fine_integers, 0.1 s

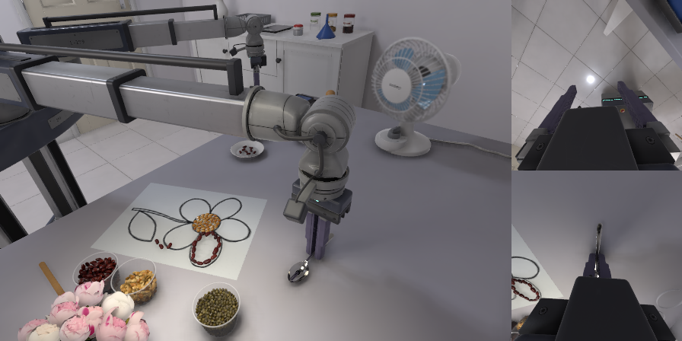R 776 -561 17, 0 0 -100, 73 -69 0, 6. L 720 251 17, 0 0 -100, 0 -100 0, 80. Camera 676 -898 425, 1 82 -57, 100 -5 -5
77648,-56064,1694,-28827,-12431,41,553,72000,25062,1732,-31404,-3,22,8000

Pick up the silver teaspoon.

77293,-55656,1738,-28009,-14164,51,39,72007,25052,1788,-31409,-3,8,8000
